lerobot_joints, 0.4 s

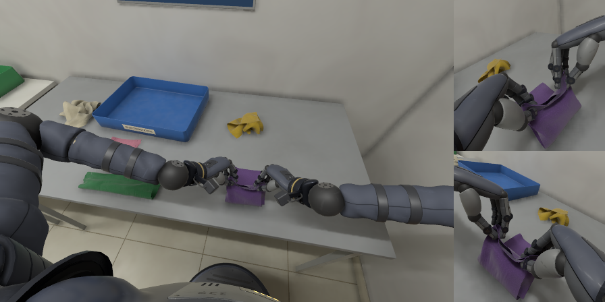R joints 75 49 -115 127 4 -39 106, 416 -42 99, 0 43 -90, 91 37 17, 0, tips 16 41 125, 22 53 127, 4 50 126, -13 47 122, -27 49 110. L joints 79 49 -118 127 2 -38 109, 417 48 100, 0 -43 -90, -91 36 -18, 0, tips 16 -42 123, 22 -56 125, 4 -54 125, -13 -49 122, -27 -52 109. Torso joints 787. Base. Head 10 52. Camera 124 13 642, 60 11 -79, 17 -98 0
{"right_j1.pos": 75.5, "right_j2.pos": 48.7, "right_j3.pos": -114.6, "right_j4.pos": 127.0, "right_j5.pos": 4.3, "right_j6.pos": -38.7, "right_j7.pos": 105.8, "right_grip.pos": 0, "right_thumb_x.pos": 16.0, "right_thumb_y.pos": 40.5, "right_thumb_z.pos": 125.0, "right_index_x.pos": 21.7, "right_index_y.pos": 53.2, "right_index_z.pos": 126.5, "right_middle_x.pos": 4.1, "right_middle_y.pos": 49.8, "right_middle_z.pos": 125.6, "right_ring_x.pos": -12.6, "right_ring_y.pos": 46.8, "right_ring_z.pos": 121.6, "right_little_x.pos": -27.4, "right_little_y.pos": 49.2, "right_little_z.pos": 109.5, "left_j1.pos": 78.8, "left_j2.pos": 48.7, "left_j3.pos": -118.5, "left_j4.pos": 127.4, "left_j5.pos": 2.1, "left_j6.pos": -38.3, "left_j7.pos": 109.4, "left_grip.pos": 0, "left_thumb_x.pos": 16.1, "left_thumb_y.pos": -42.4, "left_thumb_z.pos": 122.6, "left_index_x.pos": 21.6, "left_index_y.pos": -55.6, "left_index_z.pos": 125.4, "left_middle_x.pos": 3.9, "left_middle_y.pos": -54.5, "left_middle_z.pos": 125.1, "left_ring_x.pos": -12.8, "left_ring_y.pos": -49.4, "left_ring_z.pos": 122.0, "left_little_x.pos": -27.1, "left_little_y.pos": -51.7, "left_little_z.pos": 109.3, "t1.pos": 787.3, "forward.pos": 0.0, "left.pos": 0.0, "turn_left.pos": 0.0, "pan.pos": 10.0, "tilt.pos": 52.1}

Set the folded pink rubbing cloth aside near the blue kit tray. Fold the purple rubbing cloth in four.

{"right_j1.pos": 84.9, "right_j2.pos": 42.5, "right_j3.pos": -119.7, "right_j4.pos": 119.2, "right_j5.pos": 25.7, "right_j6.pos": -34.0, "right_j7.pos": 101.0, "right_grip.pos": 0, "right_thumb_x.pos": 17.0, "right_thumb_y.pos": 60.4, "right_thumb_z.pos": 116.7, "right_index_x.pos": 20.2, "right_index_y.pos": 39.3, "right_index_z.pos": 120.9, "right_middle_x.pos": 4.6, "right_middle_y.pos": 45.6, "right_middle_z.pos": 123.5, "right_ring_x.pos": -12.6, "right_ring_y.pos": 46.7, "right_ring_z.pos": 121.6, "right_little_x.pos": -27.3, "right_little_y.pos": 49.2, "right_little_z.pos": 109.5, "left_j1.pos": 88.3, "left_j2.pos": 41.9, "left_j3.pos": -123.7, "left_j4.pos": 119.5, "left_j5.pos": 23.5, "left_j6.pos": -32.7, "left_j7.pos": 105.2, "left_grip.pos": 0, "left_thumb_x.pos": 16.6, "left_thumb_y.pos": -53.7, "left_thumb_z.pos": 118.1, "left_index_x.pos": 20.6, "left_index_y.pos": -45.5, "left_index_z.pos": 121.4, "left_middle_x.pos": 4.2, "left_middle_y.pos": -50.3, "left_middle_z.pos": 123.1, "left_ring_x.pos": -12.8, "left_ring_y.pos": -49.7, "left_ring_z.pos": 121.9, "left_little_x.pos": -27.0, "left_little_y.pos": -51.6, "left_little_z.pos": 109.3, "t1.pos": 787.3, "forward.pos": 0.0, "left.pos": 0.0, "turn_left.pos": 0.0, "pan.pos": 10.1, "tilt.pos": 52.1}
